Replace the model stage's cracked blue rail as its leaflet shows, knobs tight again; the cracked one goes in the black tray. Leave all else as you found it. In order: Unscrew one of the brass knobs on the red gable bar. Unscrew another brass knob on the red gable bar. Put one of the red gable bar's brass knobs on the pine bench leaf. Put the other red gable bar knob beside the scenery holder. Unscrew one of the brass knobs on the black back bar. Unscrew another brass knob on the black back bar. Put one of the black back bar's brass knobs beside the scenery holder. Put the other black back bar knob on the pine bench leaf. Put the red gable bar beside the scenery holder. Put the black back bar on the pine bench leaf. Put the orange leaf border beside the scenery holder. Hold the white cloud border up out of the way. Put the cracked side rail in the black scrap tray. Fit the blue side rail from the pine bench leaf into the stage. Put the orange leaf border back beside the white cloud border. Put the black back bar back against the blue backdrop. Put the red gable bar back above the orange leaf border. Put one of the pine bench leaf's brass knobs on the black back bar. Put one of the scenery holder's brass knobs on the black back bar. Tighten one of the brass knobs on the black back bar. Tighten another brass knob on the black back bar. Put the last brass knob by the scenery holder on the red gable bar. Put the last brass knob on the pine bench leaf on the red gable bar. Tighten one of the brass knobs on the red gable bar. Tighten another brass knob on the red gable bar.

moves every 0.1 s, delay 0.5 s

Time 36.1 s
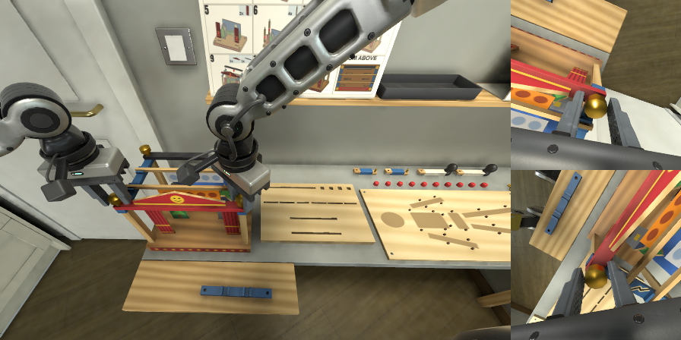C547 R492591309501600500445500584031e544487299 L425591310500600500400500509032e377540257 E493547

R501500500500446500500 L500500501500446500500e500500500
R500501500500446500504 L500500500500446500500
R500500500500446500500 L500500500500446500504
R500500500500446500500 L500500500500446500500
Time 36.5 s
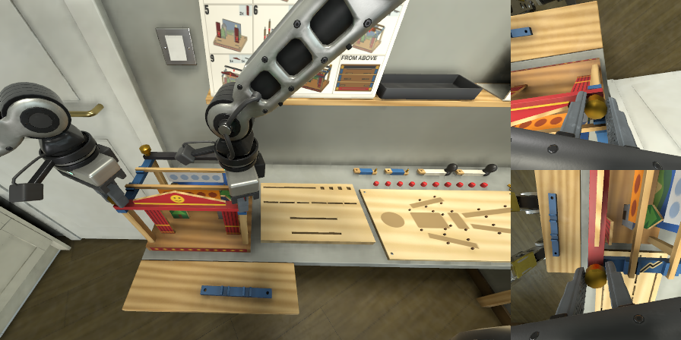C547 R492591309500600500459500591026e543486298 L425591310500600500403500522026e377541257 E493547

R500500500500446500500 L500500500500446500500e500499500
R500500500500446500500 L500500500500446500500
R500500501500446500500 L500500500500446500500
R500500501500446499500 L500500500500446500500
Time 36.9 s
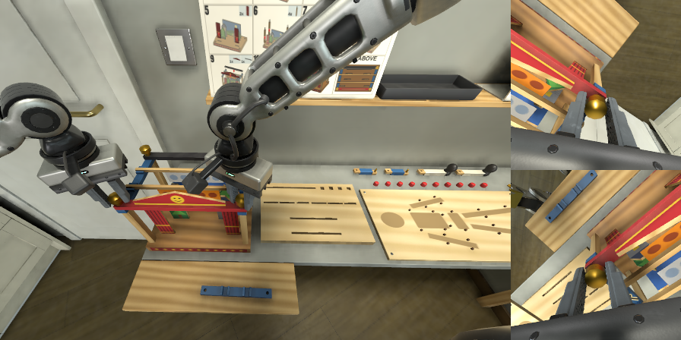C547 R492591309500600500405500532026e550492303 L425591310500600500417500444026e377541257 E493547

R500500500500446500500e504508503 L500500500500446500500
R500501500500447500500 L500500500500446500500
R500501500500446500500 L500500500500446501500e500498501
R500501500500446500500 L500500500500446501500
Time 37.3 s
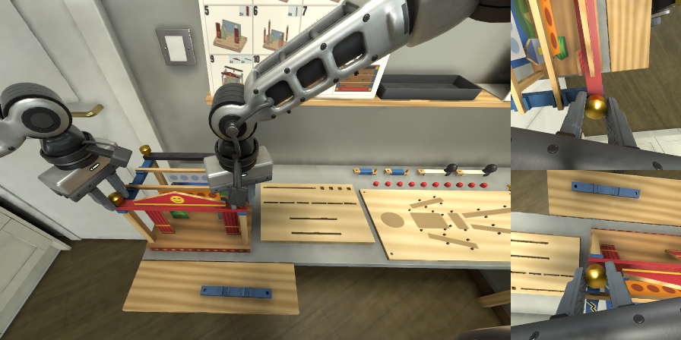C547 R492591309500600500412500452026e554499306 L425591310500600499484499401026e377542257 E493547

R500501500500446500500 L500500500500446500500
R500500500500446500500 L500500500500446500500
R500500500501446500500 L500500500500446501500
R500500500500446500500e502506502 L500500500500446501500
